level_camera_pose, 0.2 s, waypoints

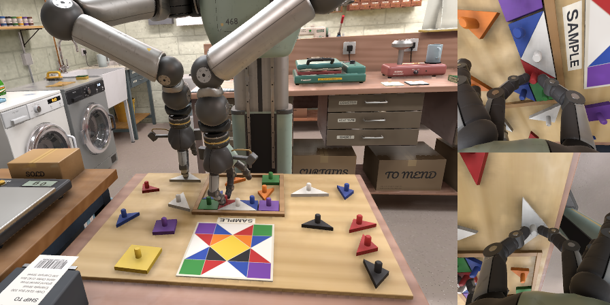R -153 404 915, -1 99 10, -3 -10 99, 11, tips 0 -15 145, 23 102 129, 0 13 147, -23 99 133. L -34 406 747, 6 99 9, -48 11 -87, 11, tips 0 15 144, 23 -95 135, 0 -14 147, -23 -95 135. Base. Camera 1243, -2 36 93, 100 6 0
R462601479499599510497490599011t500500500i500500500m500500500r500500500 L492602437506599509452511413011t500500500i500500500m500500500r500500500 B500500500

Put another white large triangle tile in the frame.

R462601479499599510497490599000t500505500i500499500m500495500r500504496 L492602437506599510452511413015t500504500m500498500r500499499
